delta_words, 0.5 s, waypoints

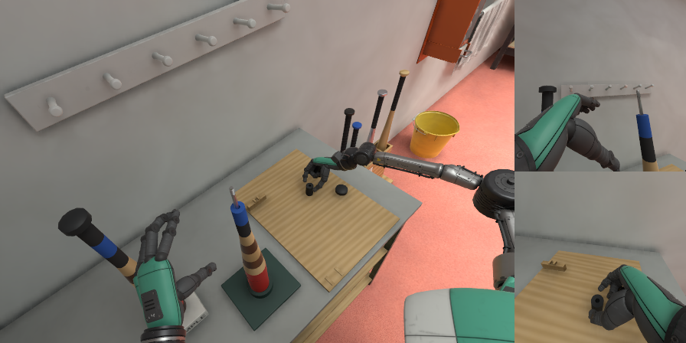R 102 775 611, -46 84 -30, -53 1 85, 24, tips 15 20 125, 15 74 126, 6 44 74, -10 40 66, -22 39 60. L -164 427 223, 21 44 87, 46 75 -48, 96, tips 15 12 123, 21 -106 124, 4 -106 125, -13 -107 122, -28 -104 102. Base. Camera 839, -9 75 66, 99 11 0

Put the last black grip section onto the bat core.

R right 1 down 20 near 1 tipaway 0 close 15t500509500i500488500m500500500r500500500l500500500 L right 0i500500500m500500500 B500500500
